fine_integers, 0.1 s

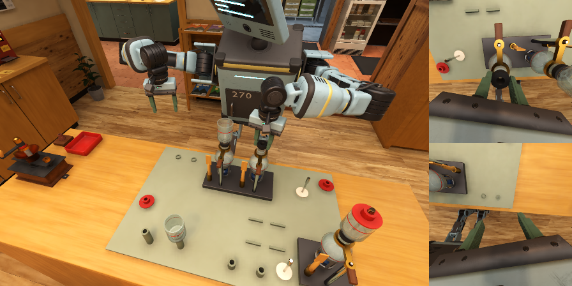R 373 -325 290, 1 1 -100, 30 -95 -1, 72. L 435 71 237, 0 -1 -100, -27 -96 0, 36. Base. Camera 1006 38 750, -71 -18 -68, -24 97 -1
37336,-32515,29004,-30981,-4783,-145,7221,43487,7081,23702,31065,-4308,88,3598,0,0,0

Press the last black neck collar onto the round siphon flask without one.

37327,-32533,29016,-30979,-4780,-143,7221,43425,7016,23402,31061,-4306,-105,2600,-4,-3,2
